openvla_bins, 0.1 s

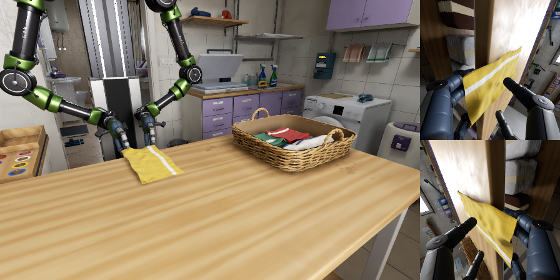R -344 39 895, 54 76 -36, -31 58 76, 46, tips 0 -32 146, 12 31 147, -12 31 147. L -252 18 947, 30 81 -50, 30 -58 -76, 46, tips 0 32 145, 12 -31 147, -12 -31 147. Base. Camera 1263, 0 -93 -36

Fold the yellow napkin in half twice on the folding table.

128 127 128 129 128 128 92 128 128 128 128 128 128 128 128 128 128 127 128 129 128 128 94 128 128 128 128 128 128 128 128 128 128 128 128
